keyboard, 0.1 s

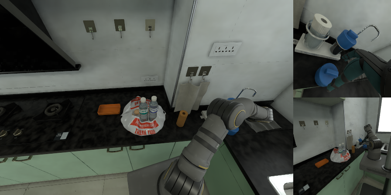R 575 609 419, -1 100 0, 51 0 86, 81, tips 13 -11 103, 17 88 105, 3 89 106. Base. Head -16 44. Camera 728, 0 69 72, 100 0 0

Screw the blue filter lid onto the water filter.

-
